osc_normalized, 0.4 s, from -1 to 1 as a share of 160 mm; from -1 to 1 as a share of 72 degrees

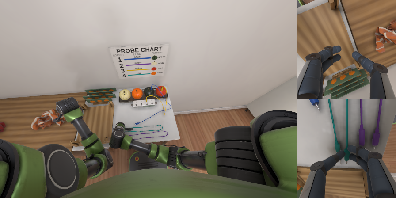R 332 180 899, 15 9 -98, -99 2 -15, 6, tips 0 -11 144, 12 11 146, -12 12 146. L 420 493 1043, 0 20 -98, 45 88 18, 26, tips 0 22 145, 12 -21 147, -12 -21 147. Base. Camera 103 -4 1701, 54 -5 -84, -10 -100 0

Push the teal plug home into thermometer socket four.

[0.116, -0.288, 0.268, 0.005, -0.381, 0.061, 1.00, 0.000, 0.026, -0.015, 0.000, -0.020, -0.011, 0.000, -0.021, -0.007, -0.002, -0.002, 0.002, 0.000, 0.000, 0.000, 0.59, 0.000, 0.000, 0.000, 0.000, 0.000, 0.000, 0.000, 0.000, 0.000, 0.000, 0.000, 0.000]
